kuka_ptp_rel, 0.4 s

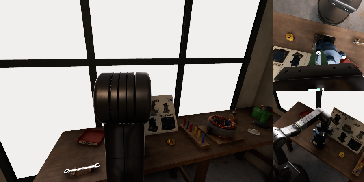R joints 5 17 75 0 88 150, 488 -102 985, 0 0 -100, -42 91 0, 12. Torso joints 264. Base. Camera -76 -9 1350, 95 -9 -30, -10 -100 0

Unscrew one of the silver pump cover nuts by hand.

PTP_REL {A1 0.00, A2 0.15, A3 -0.18, A4 0.00, A5 0.07, A6 -24.37}
GRIP(0.0)
